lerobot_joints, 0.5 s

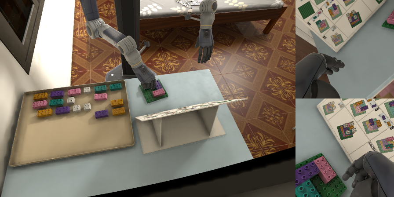R joints -26 28 -12 74 13 -64 -8, 487 124 81, -2 4 -100, 70 72 2, 22, tips 15 21 124, 15 73 126, 7 44 74, -10 40 66, -21 39 59. L joints 106 101 -136 117 35 -11 51, 303 411 132, 0 0 -100, -100 0 0, 96, tips 15 12 123, 21 -106 124, 4 -106 125, -12 -107 122, -28 -104 102. Torso joints 610. Base. Camera 1063 81 836, -55 4 -84, 2 100 4
{"right_j1.pos": -26.3, "right_j2.pos": 28.2, "right_j3.pos": -12.1, "right_j4.pos": 73.9, "right_j5.pos": 13.0, "right_j6.pos": -63.9, "right_j7.pos": -7.8, "right_grip.pos": 23, "right_thumb_x.pos": 14.9, "right_thumb_y.pos": 21.0, "right_thumb_z.pos": 124.3, "right_index_x.pos": 14.6, "right_index_y.pos": 72.7, "right_index_z.pos": 125.8, "right_middle_x.pos": 6.7, "right_middle_y.pos": 43.7, "right_middle_z.pos": 73.6, "right_ring_x.pos": -9.7, "right_ring_y.pos": 40.0, "right_ring_z.pos": 65.7, "right_little_x.pos": -21.5, "right_little_y.pos": 39.3, "right_little_z.pos": 59.1, "left_j1.pos": 106.3, "left_j2.pos": 101.1, "left_j3.pos": -136.1, "left_j4.pos": 117.4, "left_j5.pos": 34.9, "left_j6.pos": -10.7, "left_j7.pos": 51.3, "left_grip.pos": 100, "left_thumb_x.pos": 15.0, "left_thumb_y.pos": 12.2, "left_thumb_z.pos": 123.0, "left_index_x.pos": 21.1, "left_index_y.pos": -106.0, "left_index_z.pos": 124.1, "left_middle_x.pos": 3.8, "left_middle_y.pos": -106.3, "left_middle_z.pos": 125.3, "left_ring_x.pos": -12.5, "left_ring_y.pos": -106.9, "left_ring_z.pos": 121.5, "left_little_x.pos": -28.1, "left_little_y.pos": -104.4, "left_little_z.pos": 102.2, "t1.pos": 610.2, "forward.pos": 0.0, "left.pos": 0.0, "turn_left.pos": 0.0}

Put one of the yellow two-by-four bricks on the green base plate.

{"right_j1.pos": -21.4, "right_j2.pos": 31.4, "right_j3.pos": -9.6, "right_j4.pos": 69.0, "right_j5.pos": -2.3, "right_j6.pos": -63.9, "right_j7.pos": 2.5, "right_grip.pos": 23, "right_thumb_x.pos": 14.4, "right_thumb_y.pos": 21.0, "right_thumb_z.pos": 124.2, "right_index_x.pos": 14.6, "right_index_y.pos": 72.4, "right_index_z.pos": 125.8, "right_middle_x.pos": 6.6, "right_middle_y.pos": 43.8, "right_middle_z.pos": 73.6, "right_ring_x.pos": -9.7, "right_ring_y.pos": 40.0, "right_ring_z.pos": 65.7, "right_little_x.pos": -21.3, "right_little_y.pos": 39.3, "right_little_z.pos": 58.8, "left_j1.pos": 106.3, "left_j2.pos": 101.1, "left_j3.pos": -136.2, "left_j4.pos": 117.4, "left_j5.pos": 34.9, "left_j6.pos": -10.7, "left_j7.pos": 51.3, "left_grip.pos": 100, "left_thumb_x.pos": 15.0, "left_thumb_y.pos": 12.0, "left_thumb_z.pos": 123.1, "left_index_x.pos": 21.1, "left_index_y.pos": -105.7, "left_index_z.pos": 124.2, "left_middle_x.pos": 3.8, "left_middle_y.pos": -106.2, "left_middle_z.pos": 125.4, "left_ring_x.pos": -12.6, "left_ring_y.pos": -106.9, "left_ring_z.pos": 121.5, "left_little_x.pos": -28.2, "left_little_y.pos": -104.4, "left_little_z.pos": 102.2, "t1.pos": 610.2, "forward.pos": 0.0, "left.pos": 0.0, "turn_left.pos": 0.0}
